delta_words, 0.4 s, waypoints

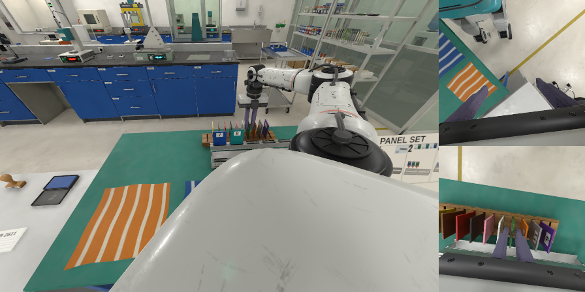R 152 456 661, 0 100 0, 100 0 8, 18. L -377 211 -79, 0 100 0, -47 0 -88, 128. Base. Head -62 42. Camera 549, 0 67 74, 100 0 0

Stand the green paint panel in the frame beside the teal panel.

R up 1 tipaway 0 close 18 L away 1 B500500500 E500500
